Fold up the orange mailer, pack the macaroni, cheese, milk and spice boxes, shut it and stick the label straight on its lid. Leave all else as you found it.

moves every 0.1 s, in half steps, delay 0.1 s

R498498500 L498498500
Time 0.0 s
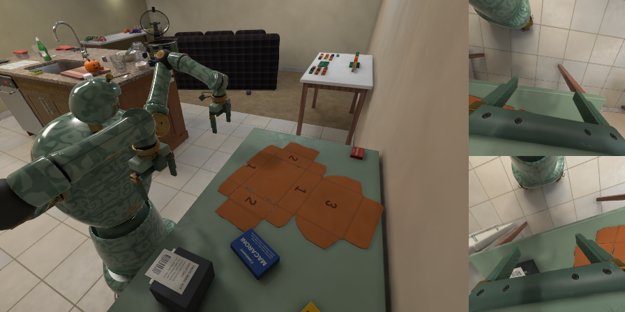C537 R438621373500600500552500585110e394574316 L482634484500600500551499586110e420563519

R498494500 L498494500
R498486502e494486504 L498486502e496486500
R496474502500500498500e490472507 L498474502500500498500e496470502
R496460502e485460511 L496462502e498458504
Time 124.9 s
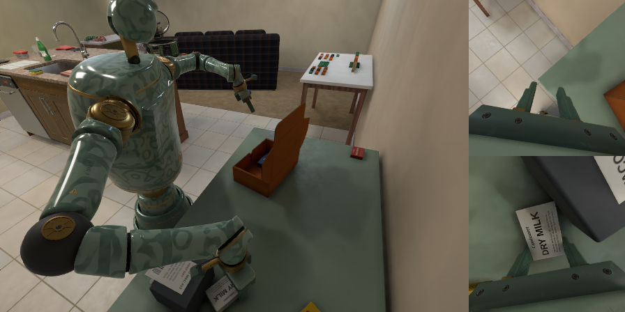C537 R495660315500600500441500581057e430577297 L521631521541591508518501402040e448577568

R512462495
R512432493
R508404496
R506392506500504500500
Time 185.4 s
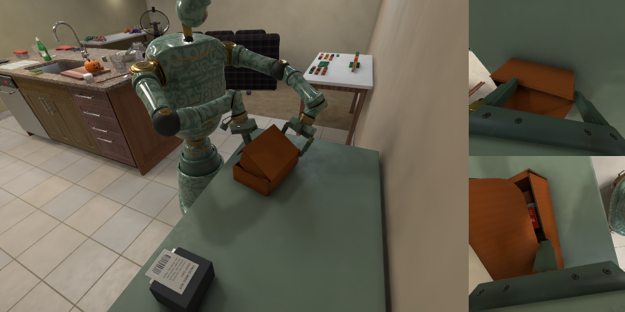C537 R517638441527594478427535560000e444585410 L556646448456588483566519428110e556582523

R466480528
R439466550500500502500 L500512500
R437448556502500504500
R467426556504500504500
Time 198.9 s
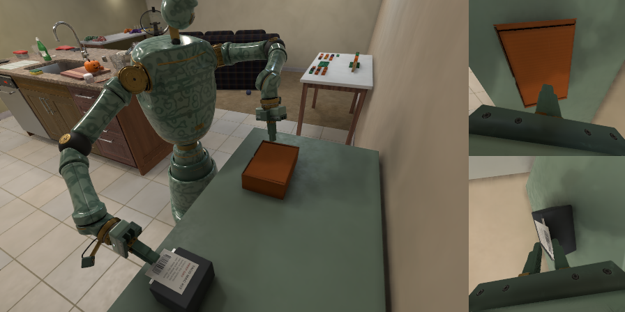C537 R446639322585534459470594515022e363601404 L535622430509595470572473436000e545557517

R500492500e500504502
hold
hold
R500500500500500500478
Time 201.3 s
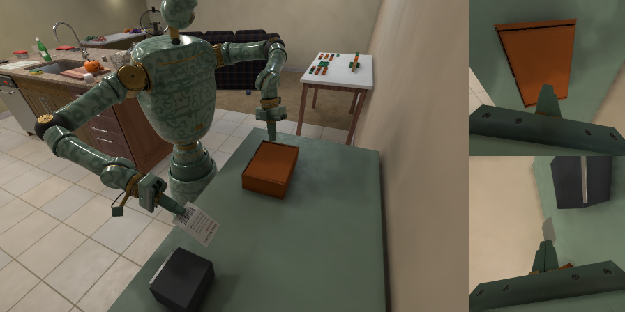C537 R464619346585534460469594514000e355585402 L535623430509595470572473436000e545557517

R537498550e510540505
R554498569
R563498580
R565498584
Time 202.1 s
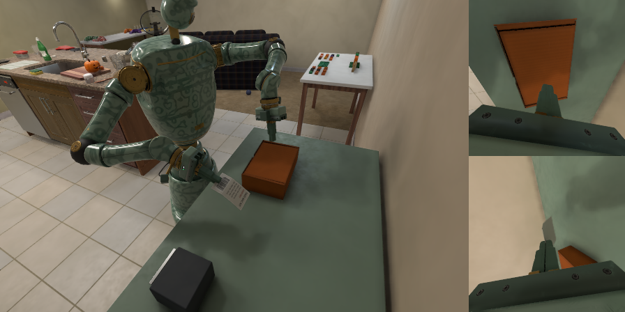C537 R489619378585534460469594515000e371612407 L535623430509595470572473436000e545557516

R565500588
R567498586e582564535
R567498586e587560541
R567498586
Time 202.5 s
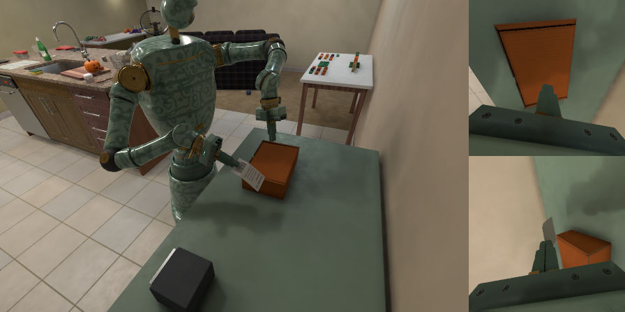C537 R503619396585534460469594515000e389626414 L535623430509595470572473436000e545557516

R565500586500498500500 L514504495
R565500586 L537512484
R565500586 L555518475500502500500
R567500586 L558518473
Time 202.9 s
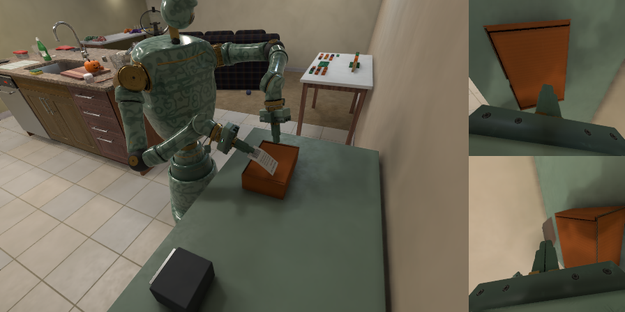C537 R520619417585535461469594514000e407633424 L543625426509595470572473435000e545560515

R561508579 L543514481
R550526567
R531528546
R511514521
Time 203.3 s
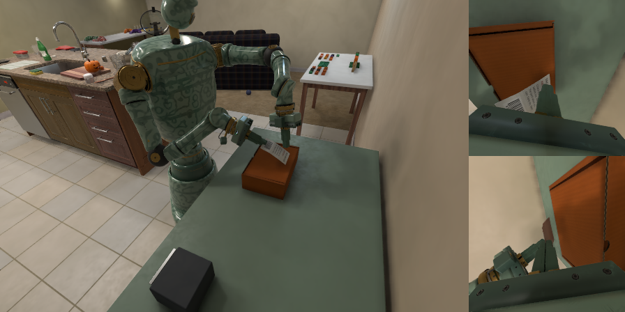C537 R529624429585535461469594514000e418636435 L547627425509595470572473435000e544563513

L500498500
hold
hold
R500500500
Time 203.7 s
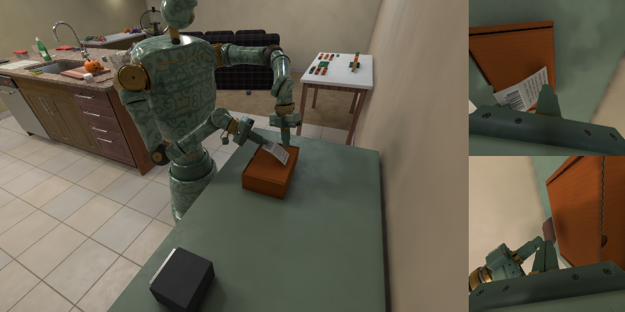C537 R529624429585535461469594514000e418636435 L547627425509595470572473435000e544563513

R500510500
R498520502500502500500 L498502498
R498522502 L491516482
R498522504 L484534469
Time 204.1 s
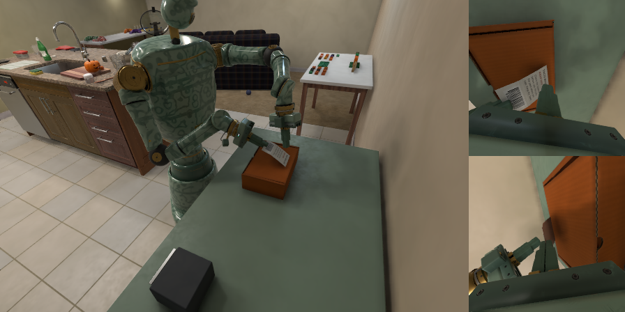C537 R529627429585534460469594515000e417637436 L547628423509595470572473436000e543564511

R490532505 L487544477
R484540507 L496548492
R486538509 L500544500
R490532507 L500536502
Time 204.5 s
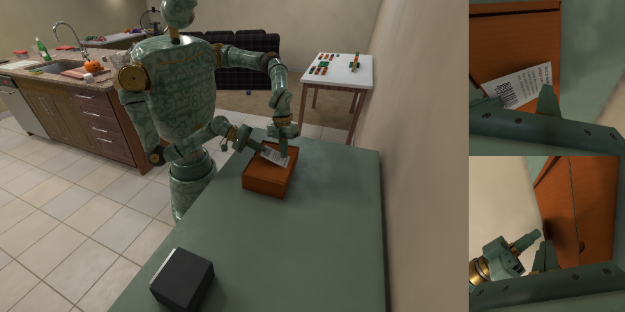C537 R527636430585534460469594515000e413639437 L545639420509595470572473435000e540571508

R494518502 L500528500
R496506500 L500518500
hold
hold
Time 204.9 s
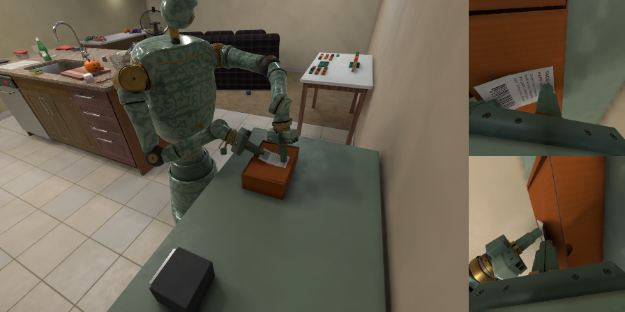C537 R526637430585534460469594515000e412639437 L545642420509595470571473436000e540573507

hold
hold
R498492500500500500516
R494486502500500500518
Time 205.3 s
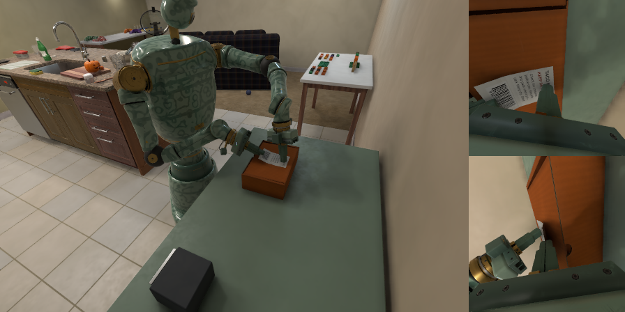C537 R526637430585534460469594514018e412639437 L545642420509595470571473436000e540573507

R479486509
R461486510502500502510 L500504500
R447478479505500512500 L500486500e502486504
R439472443509500521504 L494470504e506474506
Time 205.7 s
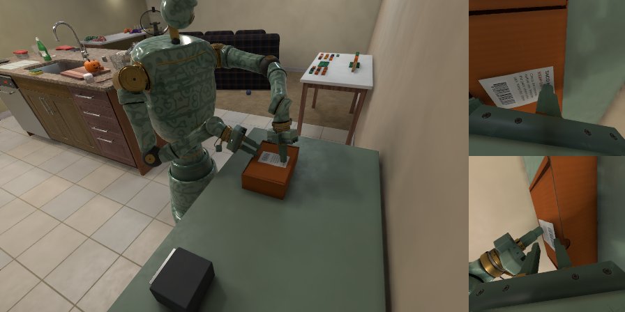C537 R519634430584538460466593516028e407640436 L545641420509595470571473435000e540572507

R441466421512498525500 L463472518e513468517
R447468413512498525503 L436490532e513472521
R452470407511500523500 L449512525
R454474405511500523500 L481528509500500500500
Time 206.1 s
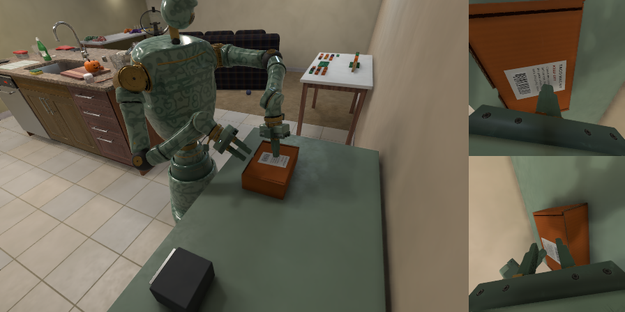C537 R507627412576555465450583523035e403633423 L536638425509595470571472436000e542567510

R456476402511500523500 L496530500
R456476404509502523505 L500516500
R456474406509502523500 L498488502
R459474412509500521500 L492470504
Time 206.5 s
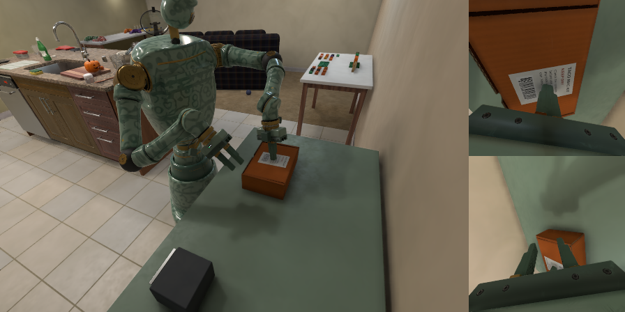C537 R497622389563571470435570530040e400622410 L536640425509595470571473435000e542569510

R473482445507500514500 L461470518
R489492483 L434488532
R498498500500500500500 L449512525
L481530511
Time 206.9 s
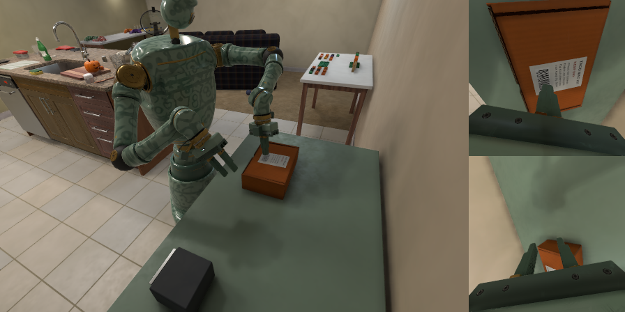C537 R494620384561574472433567531040e399617406 L526639429509595470571472436000e543565512

L496532502
L500520500
L500510500
hold
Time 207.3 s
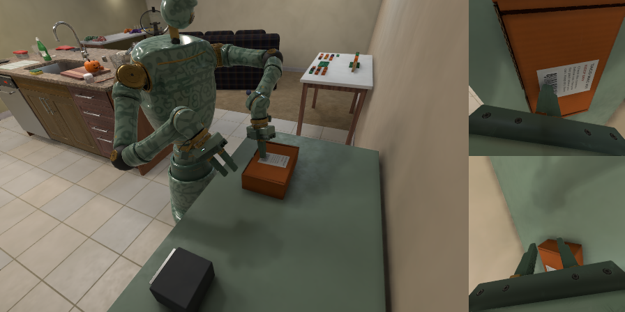C537 R494620385561574472433567531040e399617406 L526642429509595470571472436000e543567511

hold
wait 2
R502502500
hold
hold
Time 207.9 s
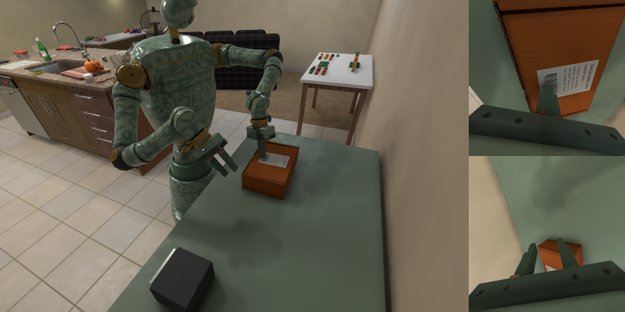C537 R494620385561574472433567531040e399617406 L526642429509595470571472436000e543567511

hold
L500470502
L501434510500500500511
L506424538e518442537
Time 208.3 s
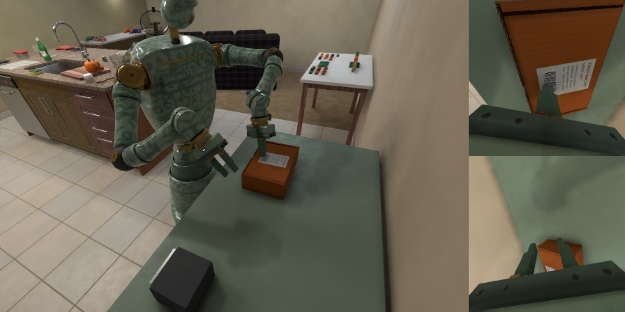C537 R495621384561574472433567531040e399617406 L526636430509595470571472436011e544563513

L510442568500500500513
L515460585
R500498500 L517468591502500502512
L515472593
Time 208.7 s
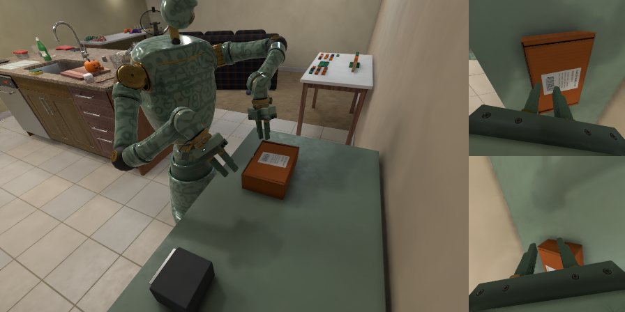C537 R494620384561574472433567531040e399617406 L529626446509595469571472436036e550555528

L515472593502500500512
L515472593
L515474593500500500512
L515474593
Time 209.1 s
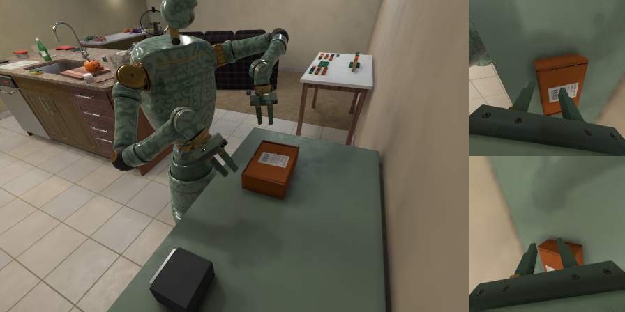C537 R494620384561574472433567531040e399617406 L532620466509595469571472436060e554551548

L513476587
L507484556
L503496520
hold
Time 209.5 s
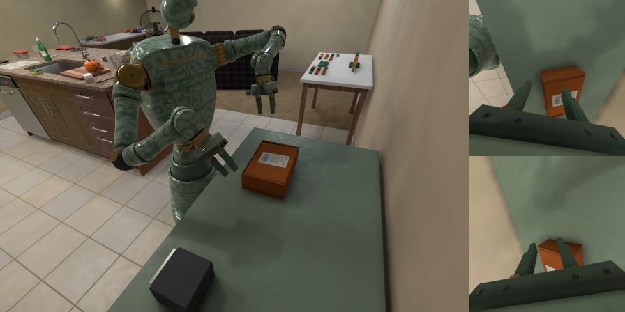C537 R494620384561574472433567531040e399617406 L534616478509595469571472436060e555551562

hold
hold
hold
hold
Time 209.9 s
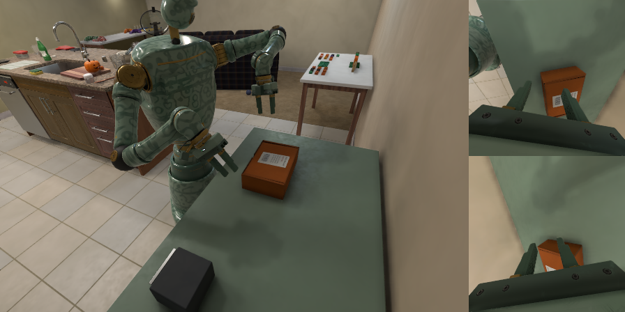C537 R494620384561574472433567531040e399617406 L534617478509595470571473436060e555551561

R500500500
hold
hold
hold
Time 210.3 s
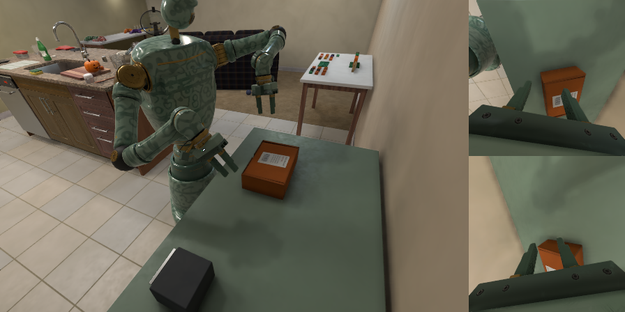C537 R494620384561574472433567531040e399617406 L534617478509595470571473436060e555551561

hold
hold
hold
hold
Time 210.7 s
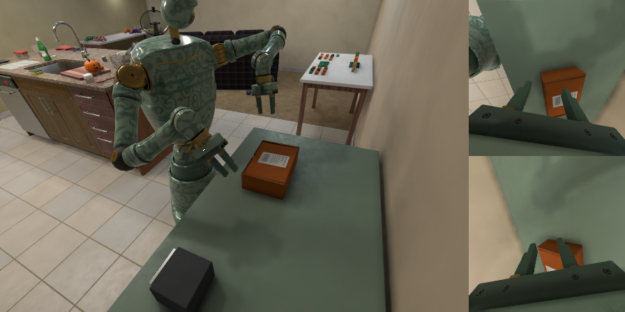C537 R494620384561574472433567531040e399617406 L534617478509595470571473436060e555551561

done
